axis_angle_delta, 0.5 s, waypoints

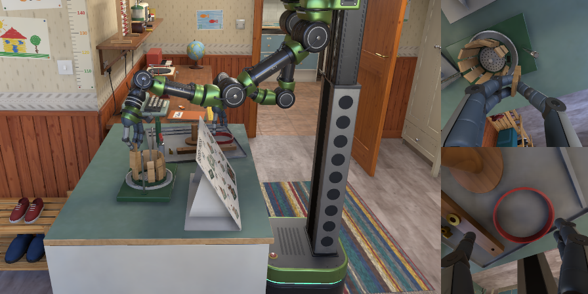R 449 -78 78, -8 6 -100, -31 -95 -3, 126, tips 0 -75 145, 12 74 147, -12 74 147. L 758 463 205, 2 -2 -100, 40 91 -2, 3, tips 0 10 144, 12 -10 146, -12 -10 146. Base. Camera 416 1827 790, 1 -92 -39, -100 -2 2

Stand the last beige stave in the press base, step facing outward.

right position: -1.0 -1.7 -2.8; rotation: -0.57 -0.77 -0.28 5.8; gripper: 12.6; thumb: 0.0 -0.1 0.0; index: 0.0 0.0 0.0; middle: 0.0 0.0 0.0
left position: -2.1 -2.1 -6.2; rotation: -0.33 0.32 0.89 7.9; gripper: 0.0; thumb: 0.0 -2.5 -1.5; index: 0.0 2.0 -1.0; middle: 0.0 2.1 -1.0
base: 0.0 0.0 0.0
